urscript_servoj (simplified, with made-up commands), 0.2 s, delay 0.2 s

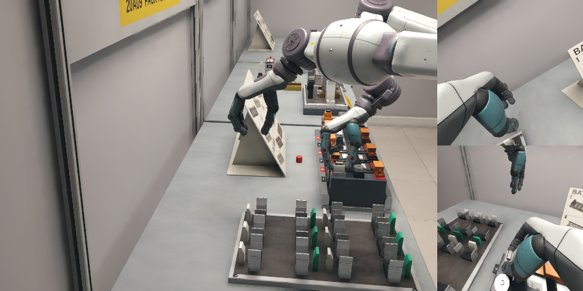R joints 140 29 -114 127 -131 56 -56, 620 109 114, -1 42 -91, 100 -1 -2, 12, tips 22 35 153, 24 79 154, 9 56 78. L joints 146 42 -112 97 77 -59 61, 855 161 228, 2 -5 -100, -100 0 -2, 34, tips 21 -30 153, 34 -85 155, 10 -85 155. Torso joints 398. Base. Camera 767 1446 660, 13 -93 -35, -99 -14 0
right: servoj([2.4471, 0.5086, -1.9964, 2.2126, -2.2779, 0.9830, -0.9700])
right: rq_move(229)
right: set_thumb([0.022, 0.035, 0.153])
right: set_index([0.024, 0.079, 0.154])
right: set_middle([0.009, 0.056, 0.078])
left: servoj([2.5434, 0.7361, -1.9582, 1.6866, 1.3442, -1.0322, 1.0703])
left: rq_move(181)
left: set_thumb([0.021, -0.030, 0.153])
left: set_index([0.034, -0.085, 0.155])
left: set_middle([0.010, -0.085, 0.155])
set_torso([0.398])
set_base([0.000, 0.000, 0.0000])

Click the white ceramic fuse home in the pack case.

right: servoj([2.4559, 0.5049, -2.0036, 2.2124, -2.2703, 0.9771, -0.9668])
right: rq_move(225)
right: set_thumb([0.022, 0.034, 0.153])
right: set_index([0.023, 0.080, 0.154])
left: servoj([2.5421, 0.7361, -1.9590, 1.6875, 1.3427, -1.0313, 1.0719])
left: rq_move(182)
left: set_thumb([0.022, -0.030, 0.153])
set_torso([0.399])
set_base([0.000, 0.000, 0.0002])
